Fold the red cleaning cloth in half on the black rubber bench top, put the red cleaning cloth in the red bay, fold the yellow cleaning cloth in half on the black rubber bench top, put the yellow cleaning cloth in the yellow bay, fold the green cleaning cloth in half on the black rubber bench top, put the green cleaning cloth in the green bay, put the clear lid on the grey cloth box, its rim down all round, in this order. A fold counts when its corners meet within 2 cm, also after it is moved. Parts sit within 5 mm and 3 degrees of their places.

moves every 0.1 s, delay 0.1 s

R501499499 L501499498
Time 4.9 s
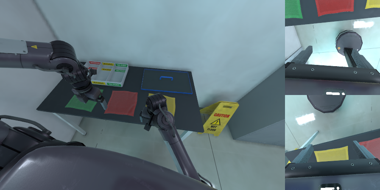C553 R513648316500600500405500531110e549626239 L438621330500600500595500469110e390516286

B501499503
B505498510
B509496519
B514495529
R501500500 B518493538
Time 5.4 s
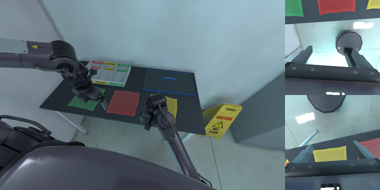C553 R514648316500600500405500531110e550626240 L439621330500600500595500469110e390516287

B523491546
B526490554
B529489561
B532488566
B534488571
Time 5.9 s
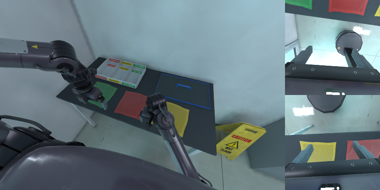C553 R513648316500600500405500531110e549626240 L438621330500600500595500469110e390516286

B536488575
B537487578
B538486579
B538486578
B538487577
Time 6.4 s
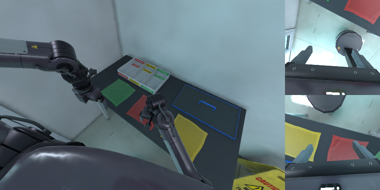C553 R513648316500600500405500531110e549626239 L438621330500600500595500469110e389516286

B536487575
B534488572
B532488567
B530489561
L500499498 B526490555
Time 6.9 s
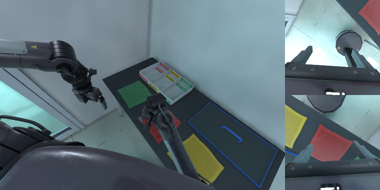C553 R513648316500600500405500531110e549626239 L438621330500600500595500469110e389516285

B522492548
B518493539
B515494530
B510496521
B505498512
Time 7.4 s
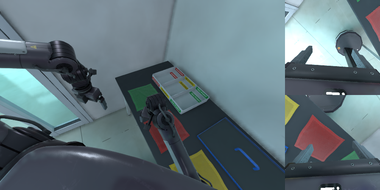C553 R513648315500600500405500531110e549626239 L438621330500600500595500469110e389516285

hold
hold
hold
R501500499
hold
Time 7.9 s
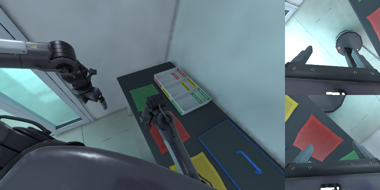C553 R514648316500600500405500531110e550626239 L438621330500600500595500469110e390516286

hold
hold
hold
hold
R501499499
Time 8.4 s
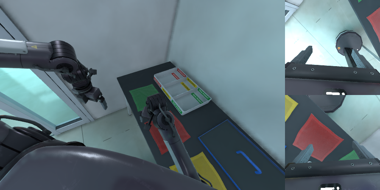C553 R513648316500600500405500531110e549626239 L438621330500600500595500469110e390516286

R500498502502499500500
R500497507504497499500
R499494514507495498500
R497491520511492497500
R495488525514490496500
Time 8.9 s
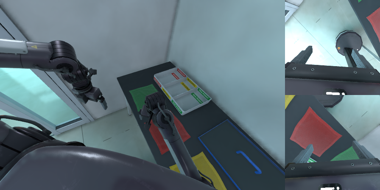C553 R512645322503599510403500523110e552625242 L438621330500600500595500469110e390516286

R494484529516488495500
R491480533518485494500
R487478535520482493500
R484476535521480492500
R481473535522478492500
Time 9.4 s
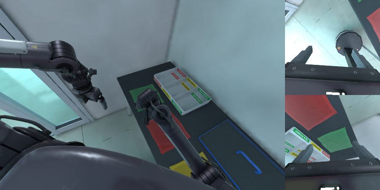C553 R506635341506589546401510494110e560620255 L438621330500600500595500469110e390516286

R478472532522475491500
R475474528521473489500
R474478523520472488500e523475530
R475483518518470487500e524471529
R478489513515469486500e524467527
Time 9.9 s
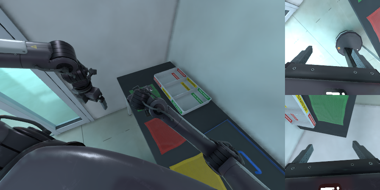C553 R492622356490565575420540455110e573608271 L438621330500600500595500469110e389516285

R484496508511469484500e524464525
R492504504508470482500e524461523
R502511501505471481500e523458520
R514517499501473480500e522456517
R526520498498476480500e521455513
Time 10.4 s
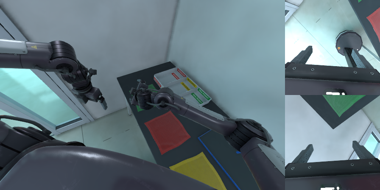C553 R490626359470563572473567430110e587585282 L438621330500600500595500469110e389516285

R538520497495479480500e520454509
R548518496492482480500e518454506
R556515494490485480500e516454503
R562511492488487480500e512455501
R565506489486488482500e511457498
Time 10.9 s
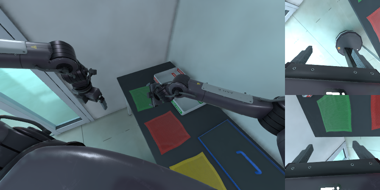C553 R517636357477583551523555420110e597560285 L438621330500600500595500469110e389516285

R566501485484490484500e508460496
R564495482484493486500e505462495
R560490480485494489500e505467493
R554487478485496491500e504470492
R547485478486497493500e501473493
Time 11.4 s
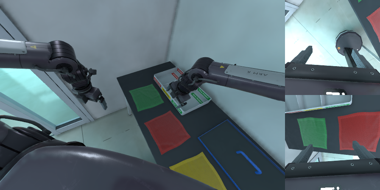C553 R551633348494597522544522413110e602540280 L438621330500600500595500469110e389516285

R540484480488498495500e500479494
R533484482489500497500e500481494
R526485483491500498500e499484495
R521487486493500498500e499488496
R515490489495501499500e499492497
